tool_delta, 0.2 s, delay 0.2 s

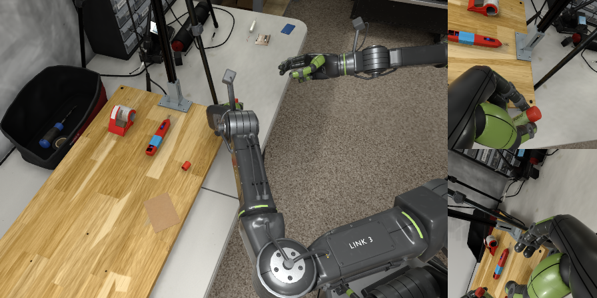R 151 658 750, -90 4 -42, -37 42 83, 39, tips 15 20 124, 24 74 125, 7 74 125, -10 40 66, -22 39 60. L 2 680 645, 43 52 74, 89 -38 -26, 5, tips 16 -33 124, 18 -60 126, 6 -45 62, -10 -43 56, -22 -41 51. Camera 1658, -3 80 60, 100 4 0

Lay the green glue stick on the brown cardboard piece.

R500500500t500500500i500500500m500500500r500500500l501500500 L445448445519473491495t503480493i501520492m500500500r500500500l501501500
